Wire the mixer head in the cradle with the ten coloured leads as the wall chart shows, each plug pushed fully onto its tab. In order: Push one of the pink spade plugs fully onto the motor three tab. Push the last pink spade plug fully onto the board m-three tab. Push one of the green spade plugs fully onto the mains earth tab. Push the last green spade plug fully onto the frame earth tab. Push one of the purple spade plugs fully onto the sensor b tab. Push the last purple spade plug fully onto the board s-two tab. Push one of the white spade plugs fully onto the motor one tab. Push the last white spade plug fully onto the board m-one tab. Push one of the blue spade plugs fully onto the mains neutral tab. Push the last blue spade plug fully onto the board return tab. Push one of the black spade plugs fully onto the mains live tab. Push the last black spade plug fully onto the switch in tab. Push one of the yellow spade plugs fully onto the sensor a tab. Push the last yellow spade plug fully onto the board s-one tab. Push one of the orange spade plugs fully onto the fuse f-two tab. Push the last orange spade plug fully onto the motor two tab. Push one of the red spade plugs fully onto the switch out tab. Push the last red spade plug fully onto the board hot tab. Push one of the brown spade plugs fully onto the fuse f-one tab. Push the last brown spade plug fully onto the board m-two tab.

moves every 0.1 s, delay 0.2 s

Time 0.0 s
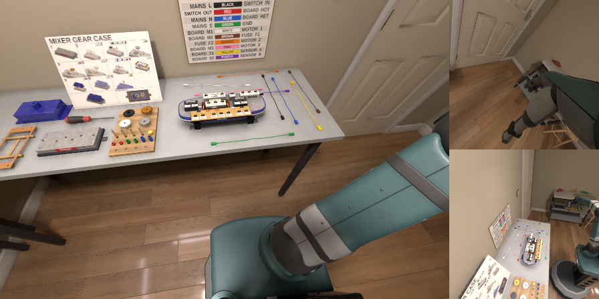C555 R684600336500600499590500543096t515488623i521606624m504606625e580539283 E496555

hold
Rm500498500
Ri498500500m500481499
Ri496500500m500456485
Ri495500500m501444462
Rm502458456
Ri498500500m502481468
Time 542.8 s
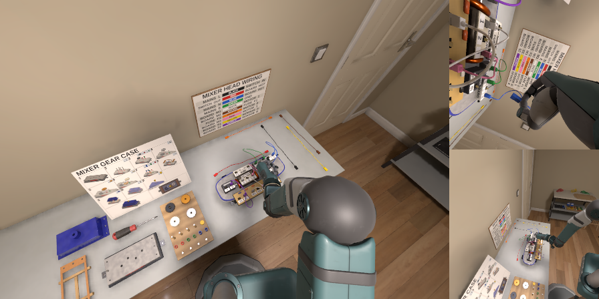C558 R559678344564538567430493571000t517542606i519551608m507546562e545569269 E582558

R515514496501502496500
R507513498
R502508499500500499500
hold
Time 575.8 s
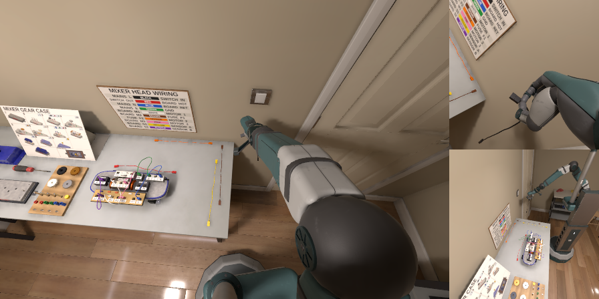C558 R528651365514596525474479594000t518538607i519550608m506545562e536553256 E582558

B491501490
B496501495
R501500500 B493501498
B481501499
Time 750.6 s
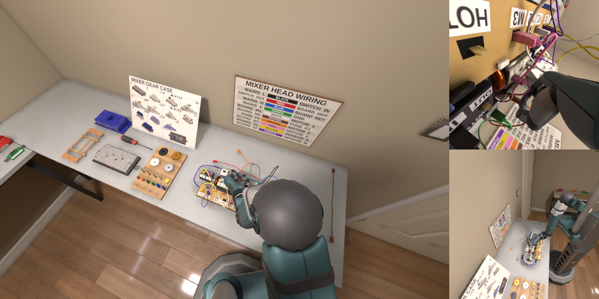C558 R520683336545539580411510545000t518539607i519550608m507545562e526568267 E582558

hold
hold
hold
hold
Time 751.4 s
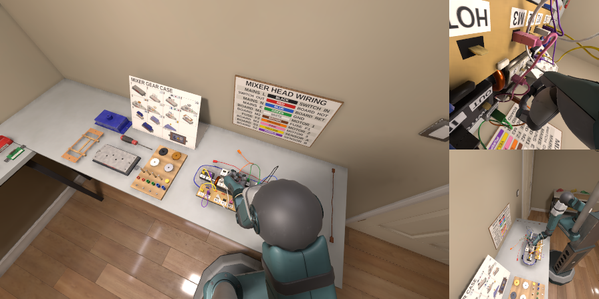C558 R520683336545539580411510545000t518539607i519550608m507545562e526568267 E582558

hold
hold
hold
hold
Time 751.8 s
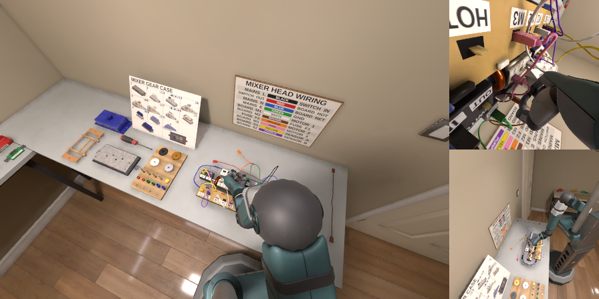C558 R520683336545539580411510545000t518539607i519550608m507545562e526568267 E582558

hold
hold
hold
hold
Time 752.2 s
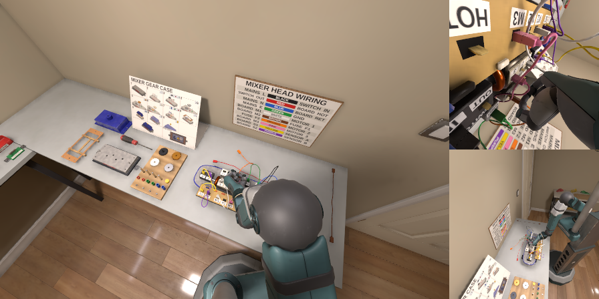C558 R520683336545539580411510545000t518539607i519550608m507545562e526568267 E582558

hold
hold
hold
hold
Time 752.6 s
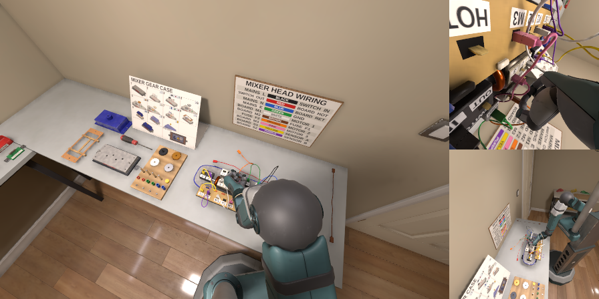C558 R520683336545539580411510545000t518539607i519550608m507545562e526568267 E582558

R500504500
R500505500
R500506500
R501507500
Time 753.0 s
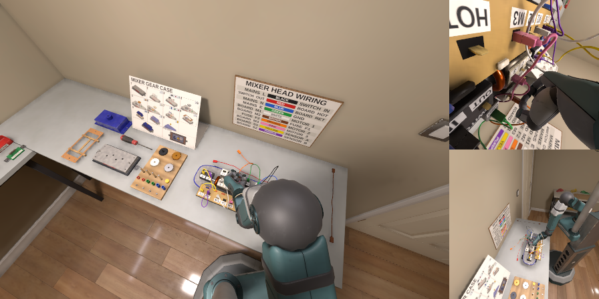C558 R520683336545539580411510545000t518539607i519550608m507545562e526568267 E582558

R501508500
hold
hold
R500508500
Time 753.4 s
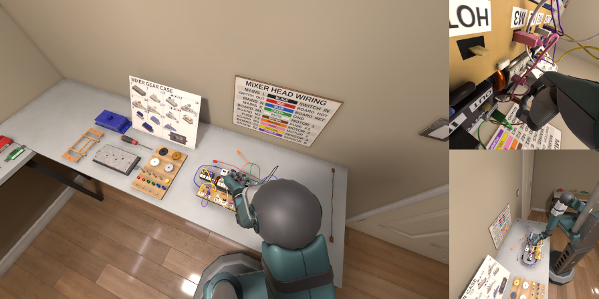C558 R520683336545539580411510545000t518539607i519551608m507545562e525569268 E582558

R499507501
hold
hold
R503507498
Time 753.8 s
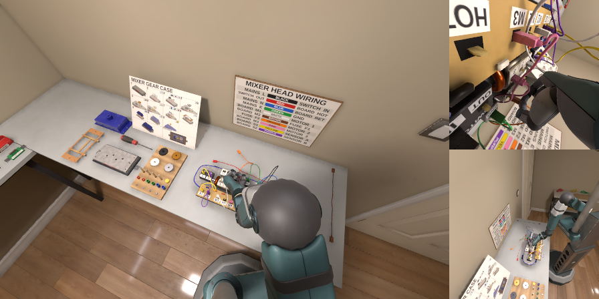C558 R519683336545539580411510545000t518539607i519551608m507545562e525569268 E582558

R504506497
hold
hold
R500506500
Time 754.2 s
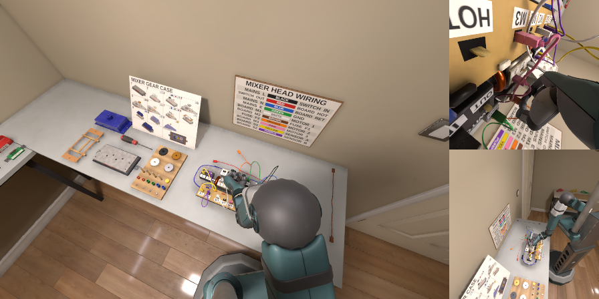C558 R520683336545539580411510545000t518540607i519550608m507545562e526569268 E582558

R499505501
R499505501
hold
R501505499
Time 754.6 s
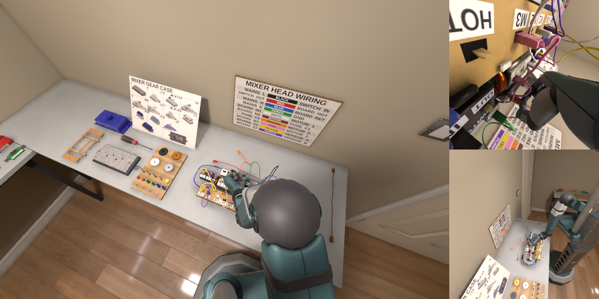C558 R520683336545539580411510545000t518540607i519550608m507545562e525569268 E582558

R503505498
hold
hold
R501505500
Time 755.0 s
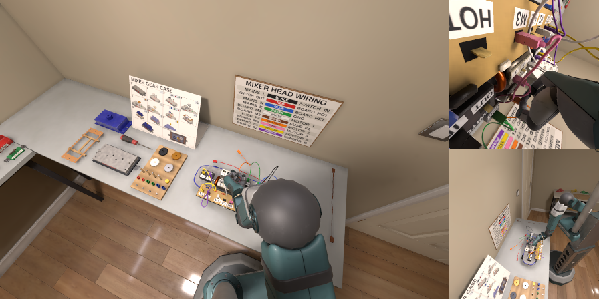C558 R520683336545539580411510545000t518540607i519551608m507545562e526569268 E582558

R500505500
hold
hold
R501506500
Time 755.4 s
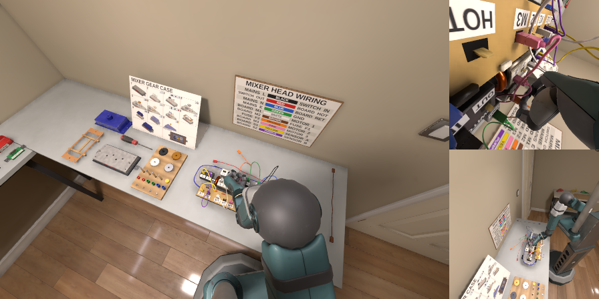C558 R520683336545539580411510545000t518540607i519550608m507545562e525569268 E582558

R501508500
R501510500
R501511500
R501513499
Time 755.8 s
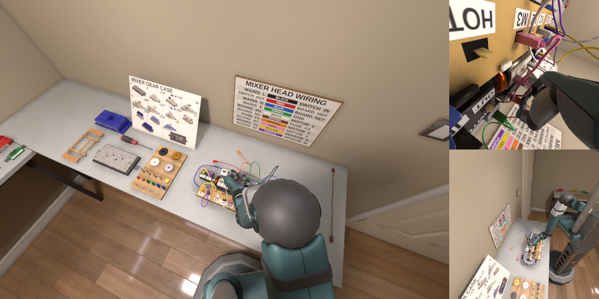C558 R520683336545539580411510545000t518540607i519551608m507545562e525569268 E582558

R501514499
hold
hold
R501513500
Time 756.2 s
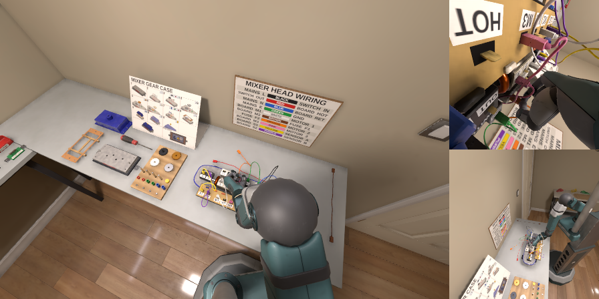C558 R520685336545539580411509545000t518540607i519550608m507545562e525571269 E582558

R501515500
R501516499
R501515499
R501510500
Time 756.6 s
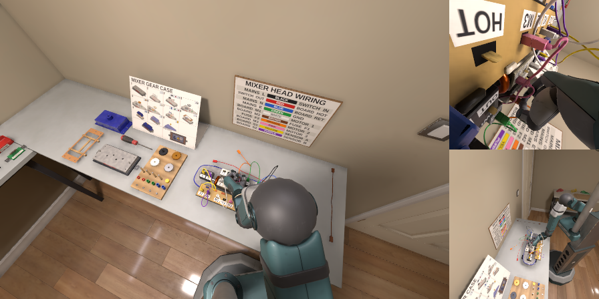C558 R520685337545538581411509545000t518540607i519550608m507545562e525571270 E582558

R501505500
R500501500
R500498500
R500497500
